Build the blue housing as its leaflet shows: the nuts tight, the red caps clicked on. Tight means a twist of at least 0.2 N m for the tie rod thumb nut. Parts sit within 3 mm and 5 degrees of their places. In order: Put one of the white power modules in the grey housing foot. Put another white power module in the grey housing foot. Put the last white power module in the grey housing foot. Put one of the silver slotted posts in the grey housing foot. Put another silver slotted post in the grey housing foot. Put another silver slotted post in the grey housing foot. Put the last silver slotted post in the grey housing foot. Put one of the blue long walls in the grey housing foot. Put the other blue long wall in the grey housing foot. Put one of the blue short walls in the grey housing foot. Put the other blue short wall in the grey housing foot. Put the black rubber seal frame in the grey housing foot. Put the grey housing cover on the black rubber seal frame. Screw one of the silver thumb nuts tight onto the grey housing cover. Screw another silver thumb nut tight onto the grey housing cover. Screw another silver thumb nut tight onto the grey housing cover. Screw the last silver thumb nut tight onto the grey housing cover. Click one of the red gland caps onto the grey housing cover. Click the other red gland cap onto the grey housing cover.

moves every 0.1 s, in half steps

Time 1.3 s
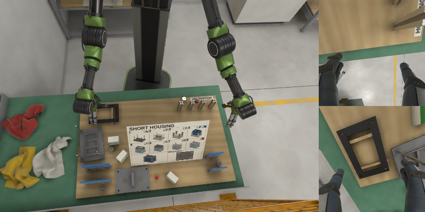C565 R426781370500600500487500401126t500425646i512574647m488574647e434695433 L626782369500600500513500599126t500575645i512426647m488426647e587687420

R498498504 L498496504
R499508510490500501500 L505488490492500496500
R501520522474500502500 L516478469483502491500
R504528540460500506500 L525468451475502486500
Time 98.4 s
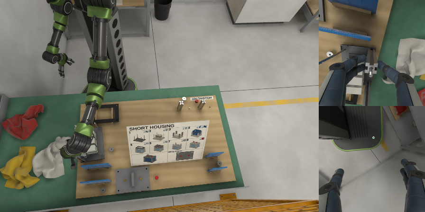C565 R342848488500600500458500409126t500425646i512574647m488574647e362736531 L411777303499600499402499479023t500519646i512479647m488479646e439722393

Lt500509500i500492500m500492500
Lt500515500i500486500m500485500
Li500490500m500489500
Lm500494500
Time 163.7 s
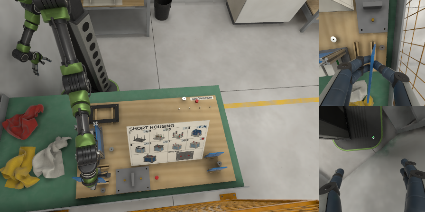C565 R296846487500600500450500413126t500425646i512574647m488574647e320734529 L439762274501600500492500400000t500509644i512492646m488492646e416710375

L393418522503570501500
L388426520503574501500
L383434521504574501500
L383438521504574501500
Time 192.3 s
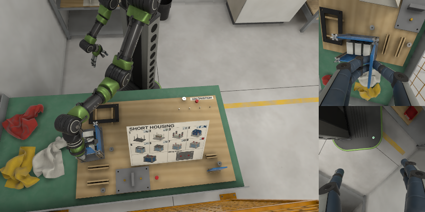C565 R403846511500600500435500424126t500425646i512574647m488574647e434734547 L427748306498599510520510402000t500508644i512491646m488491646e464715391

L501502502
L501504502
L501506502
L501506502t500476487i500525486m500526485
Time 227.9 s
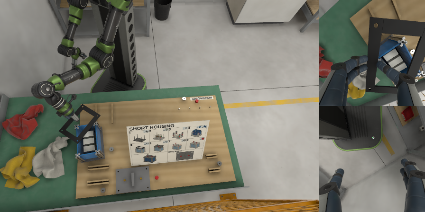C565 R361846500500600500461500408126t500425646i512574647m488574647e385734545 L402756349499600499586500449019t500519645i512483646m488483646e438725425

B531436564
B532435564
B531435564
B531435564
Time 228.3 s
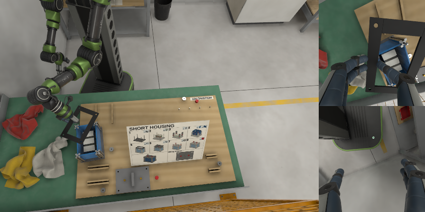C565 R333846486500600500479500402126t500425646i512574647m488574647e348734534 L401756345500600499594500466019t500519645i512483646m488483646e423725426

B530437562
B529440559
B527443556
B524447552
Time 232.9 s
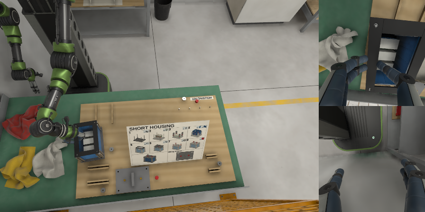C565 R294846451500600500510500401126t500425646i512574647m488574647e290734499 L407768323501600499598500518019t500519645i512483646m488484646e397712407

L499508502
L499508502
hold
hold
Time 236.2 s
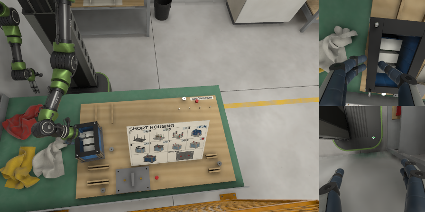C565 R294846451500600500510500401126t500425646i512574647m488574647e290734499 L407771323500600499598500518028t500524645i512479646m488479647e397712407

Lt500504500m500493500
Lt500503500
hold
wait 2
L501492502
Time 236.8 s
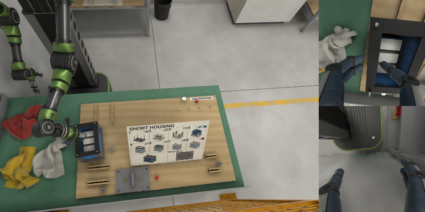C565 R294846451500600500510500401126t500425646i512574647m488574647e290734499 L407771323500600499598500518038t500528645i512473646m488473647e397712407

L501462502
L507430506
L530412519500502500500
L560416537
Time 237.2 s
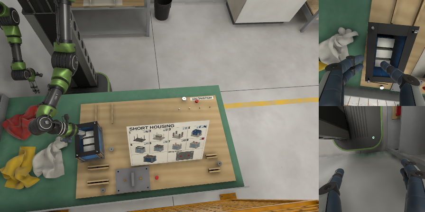C565 R294846451500600500510500401126t500425646i512574647m488574647e290734499 L410760324500600499598500518038t500528645i512473646m488473647e398713408

L588432553501504498500
L605446560501506498500
L612456565
L612460567502506501500
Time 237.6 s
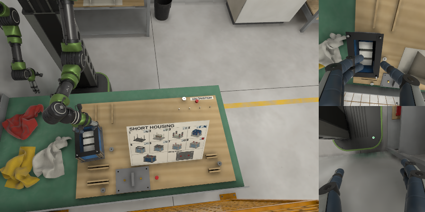C565 R294846451500600500510500401126t500425646i512574647m488574647e290734499 L427751334500600498599500515038t500528645i512473646m488473647e405719414

L611462568
L609462568
L609460568
L609460570
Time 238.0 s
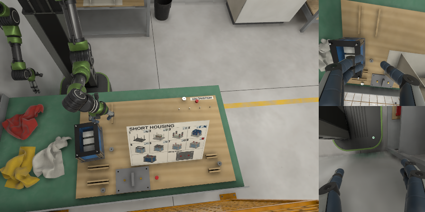C565 R294846451500600500510500401126t500425646i512574647m488574647e290734499 L447744346500600499599500513038t500528645i512473646m488473647e413724421

L609458570
L607460569502498499500
L607460569
L607458569501496498500
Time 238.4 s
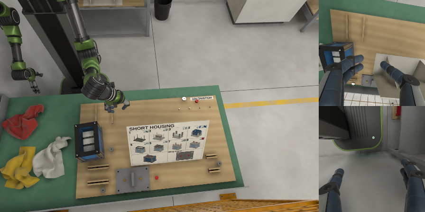C565 R294846451500600500510500401126t500425646i512574647m488574647e290734499 L465737357500600500599500514038t500528645i512473646m488473647e421725425

L606458571
L606458571500496500500
L606458571
L609458570
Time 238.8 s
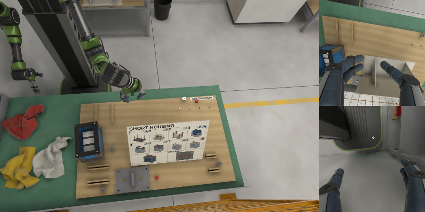C565 R294846451500600500510500401126t500425646i512574647m488574647e290734499 L484730369499600499599501516038t500528645i512473646m488473647e430724428

L607460569
L607458569501498498500
L605458569
L603460568
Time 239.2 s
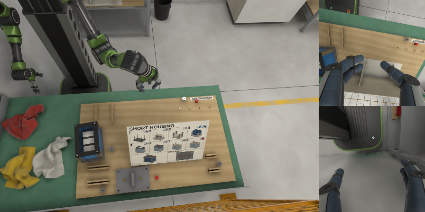C565 R294846451500600500510500401126t500425646i512574647m488574647e290734499 L503724381500600499599500517038t500528645i512473646m488473647e440721430

L594462563498498499500
L585466559
L569470548
L553476539501498498500
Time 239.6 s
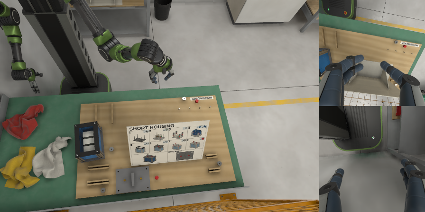C565 R295846451500600500510500401126t500425646i512574647m488574647e290734499 L518718390499600499598501518038t500528645i512473646m488473647e450717432

L532484524
hold
hold
hold
hold
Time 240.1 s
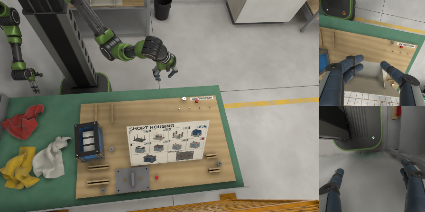C565 R294846451500600500510500401126t500425646i512574647m488574647e290734499 L521717392500600499598500518038t500528645i512473646m488473647e452716433

hold
L495498503
hold
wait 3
B499503495
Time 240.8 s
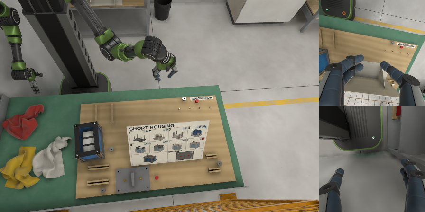C565 R294846451500600500510500401126t500425646i512574647m488574647e290734499 L520717392500600499598500518038t500528645i512473646m488473647e452716433

B497507486
B494513475
B492519466
B490524457
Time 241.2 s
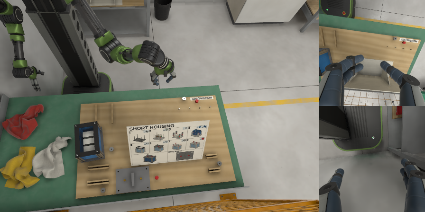C565 R296846457500600500504500400126t500425646i512574647m488574647e296734505 L518717383500600499599500512038t500528645i512473646m488473647e453716429

B488528448
B487533440
B486537433
B485540428
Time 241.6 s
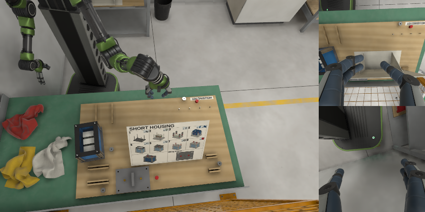C565 R305846473500600500487500401126t500425646i512574647m488574647e312734520 L511717362500600499600500495038t500528645i512473646m488473647e454716418

B484542423
B483544419
B483545417
B483546417
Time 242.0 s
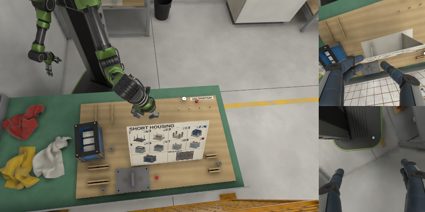C565 R321846491500600500464500407126t500425646i512574647m488574647e338734535 L495717336500600499596500472038t500528645i512473646m488473647e453716403

L498498502 B483545418
B483544419
B484542422
B485540427
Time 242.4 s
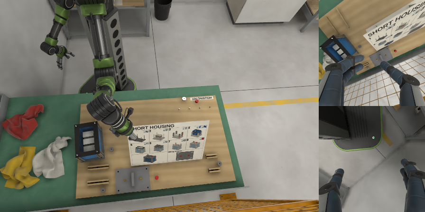C565 R340846505500600500443500418126t500425646i512574647m488574647e368734544 L473717313499600499587500450038t500528645i512473646m488473647e448716388

B486537433
B487533439
B489529447
B490524456
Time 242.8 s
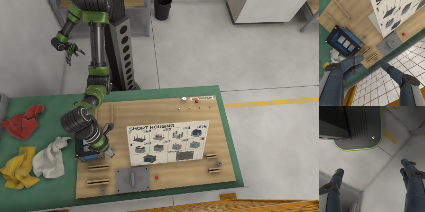C565 R357846512500600500429500430126t500425646i512574647m488574647e391734545 L453717299499600499576500435038t500528645i512473646m488473647e441716378

B492519465
B494513474
B497508485
hold
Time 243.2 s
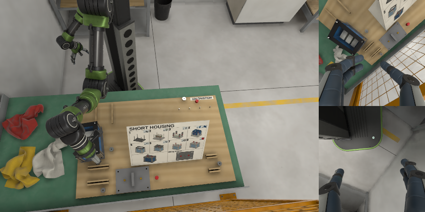C565 R365846514500600500424500436126t500425646i512574647m488574647e402734544 L443717294499600500571500429038t500528645i512473646m488473647e438716374

hold
hold
hold
hold
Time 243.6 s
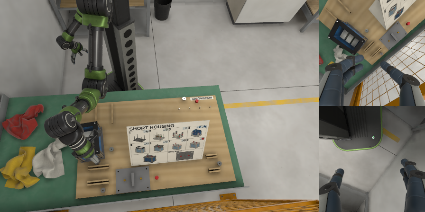C565 R364846514500600500423500436126t500425646i512574647m488574647e401734544 L443717294500600499571500429038t500528645i512473646m488473647e438716374

hold
R501504502 L500502503
R498516501e500516500 L500514503e500516500
R498532501e500532500 L498528504e500532500
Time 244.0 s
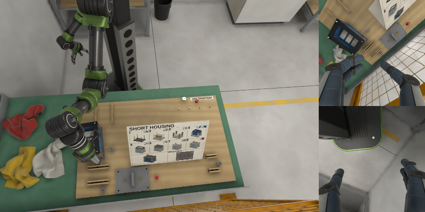C565 R365846514500600500424500436126t500425646i512574647m488574647e401735544 L443717294499600499571500429038t500528645i512473646m488473647e438716374

R498548501e500548500 L499546506e500548500
R500558503e497554497 L500556503e500556503
R501564502e495556497 L501562504e501558504
R501560502e497554497 L500558503e500556503
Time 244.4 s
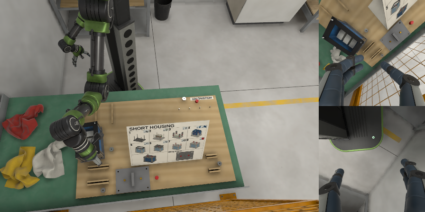C565 R364856514500600500424500436126t500425646i512574647m488574647e401743544 L443727294499600499571500429038t500528645i512473646m488473647e438725374

R501556502e499552498 L501552504e501554502
R500552503e500552500 L500550503e500552500
R500550503e501552502 L501548504e500552500
R500552503e500552500 L500550503e500552500
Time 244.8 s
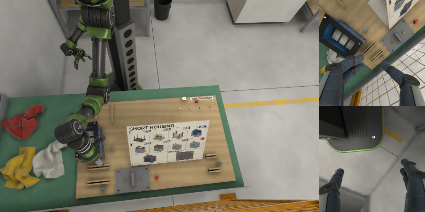C565 R364866514500600500424500436126t500425646i512574647m488574647e400753544 L443737294499600499571500429038t500528645i512473646m488473647e438735374

R501550502e501552502 L500548503e500550500
R501552502e500552500 L500550503e500552500
R501552502e500552500 L500550503e500552500
R500550503e501552502 L501548504e500550500
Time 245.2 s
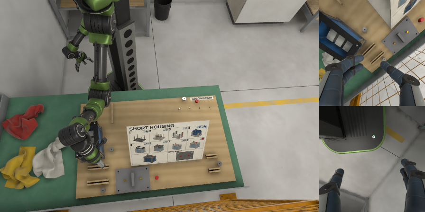C565 R365875514500600500423500436126t500425646i512574647m488574647e401762544 L443746294499600499571500429038t500528645i512473646m488473647e438744374

R500540503e505548503 L503538503e501546494
R500526503e507536505 L501524502e499534493
R501512502
L500500503
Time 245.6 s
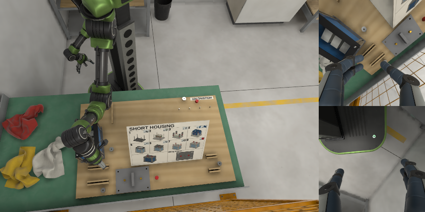C565 R365880514500600500424500436126t500425646i512574647m488574647e402768545 L443751294499600499571500429038t500528645i512473646m488473647e438750374

hold
hold
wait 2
L528516490500482500500t500498500i500501500m500502500
L558534476500462500500t500495499i500504499m500505499
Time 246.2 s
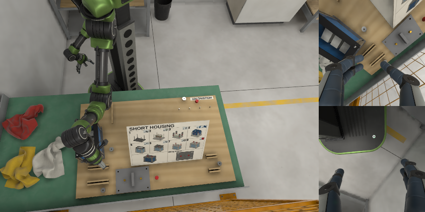C565 R365880514500600500424500436126t500425646i512574647m488574647e401768545 L444752294499600499572500431037t500528645i512473646m488474647e438750373

L588550462500444500500t500498500i500501500m500502500
L601558456500436500500t500501500m500499500
L607562454500432500500
L607564454499432498500
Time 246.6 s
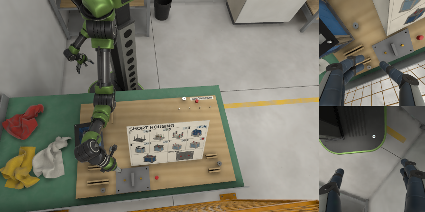C565 R365880514500600500424500436126t500425646i512574647m488574647e401768545 L460762286499600500592501460035t500527645i512475646m488475647e445746369

L604566454500432497500
L600568455499436498500
L588570462499444498500
L570570472499456498500
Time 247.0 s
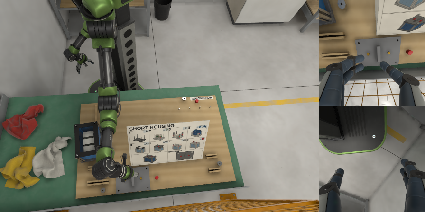C565 R365880514500600500424500436126t500425646i512574647m488574647e401768544 L477774278499600500600501498036t500527645i512475646m488474647e452738362

L541568484499474498500
L519560495
L504544502
L500526503
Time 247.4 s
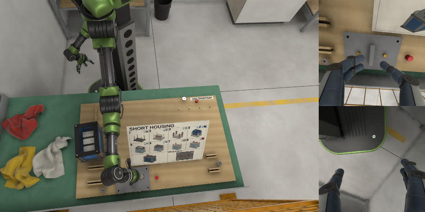C565 R365880514500600500424500436126t500425646i512574647m488574647e401768544 L482785276500600500600500509036t500527645i512475646m488474647e454734360

L500512503
hold
hold
hold
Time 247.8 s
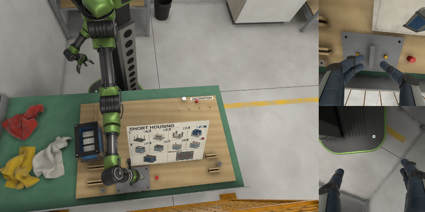C565 R365880514500600500424500436126t500425646i512574647m488574647e401768544 L482787276500600500600500509036t500527645i512475646m488474647e454734360

L500496503
hold
hold
L500496503
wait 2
L500510503500498500500t500496500i500504500m500505500
L500526503
L500540503t500496500i500504500m500505500
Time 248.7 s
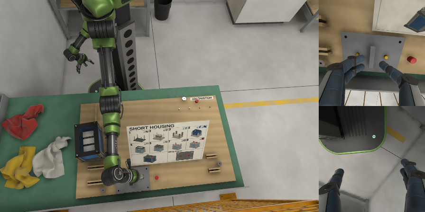C565 R365880514500600500424500436126t500425646i512574647m488574647e401768544 L482788276500600500599500510030t500525645i512477646m488477647e454734360

L500546503t500496500i500504500m500505500
L500540503t500496500i500504500m500505500
L500530503t500496500i500504500m500505500
L500518503t500496500i500504500m500505500
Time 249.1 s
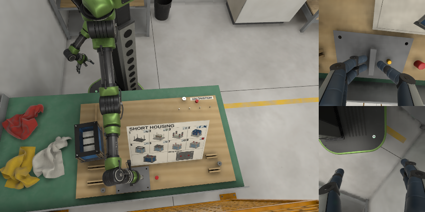C565 R365880514500600500424500436126t500425646i512574647m488574647e401768544 L482796276500600500599500510021t500520645i512481646m488483647e454734360

L500512503t500496500i500504500m500505500
Lt500496500i500504500m500505500
Lt500496500i500504500m500505500
Lt500496501i500504501m500500499
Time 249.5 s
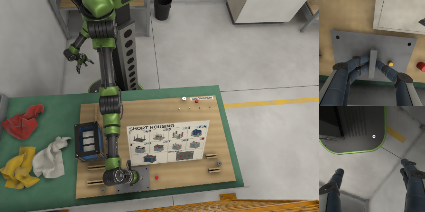C565 R365880514500600500423500436126t500425646i512574647m488574647e401768544 L482798276500600500599500510012t500516645i512486646m488487647e454733359

Lt500501500i500504500m500500499
Lt500499499i500501499m500503499
Lt500488494i500509496m500512496
Lt500477488i500517492m500520492
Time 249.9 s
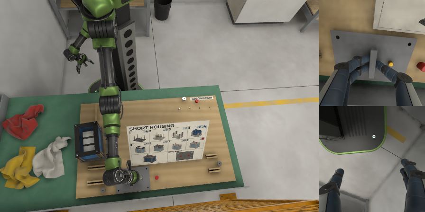C565 R365880514500600500424500436126t500425646i512574647m488574647e401768544 L482798276500600500599500510009t500514645i512488646m488488646e454733359

Lt500470483i500523489m500525488
Lt500472484
hold
Li500522489
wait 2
L500464503
L497430505500504500500
